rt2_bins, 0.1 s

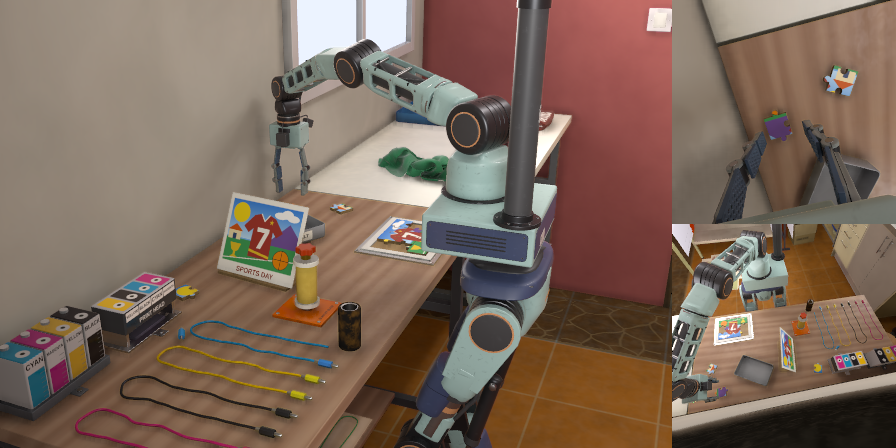R 631 -320 75, -1 0 -100, -100 -1 1, 65. Base. Camera -315 1530 795, 37 -85 -37, -92 -40 -1

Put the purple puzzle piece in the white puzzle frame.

0 129 128 123 128 128 128 135 128 128 128
